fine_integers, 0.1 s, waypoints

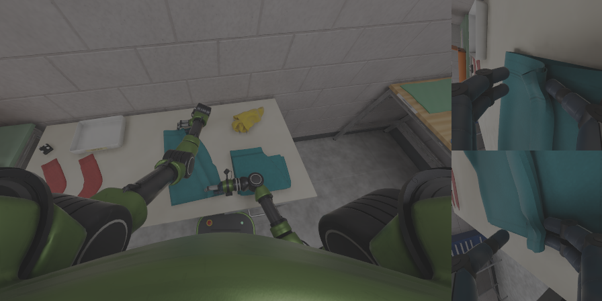R 281 76 842, -2 74 -67, 15 -66 -74, 42, tips 0 -30 146, 12 29 147, -12 30 147. L 667 274 845, 2 85 -52, 14 -52 -84, 44, tips 0 32 146, 12 -29 147, -12 -29 147. Base. Head 0 62. Camera 98 0 1629, 47 0 -88, 0 -100 0
28116,7585,84233,-22957,-1779,-584,4241,0,-3019,14550,1151,2896,14655,-1152,2968,14654,66726,27392,84455,-21177,-1409,-1062,4385,0,3177,14556,1151,-2911,14650,-1152,-2924,14669,0,0,0,-1,10817

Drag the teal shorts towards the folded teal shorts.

28105,7606,84262,-23070,-1765,-614,4180,0,-2986,14544,1152,2962,14633,-1152,2880,14655,66740,27477,84633,-21425,-1501,-1068,4271,0,3058,14553,1152,-2941,14659,-1151,-2946,14676,-9,37,9,41,10812
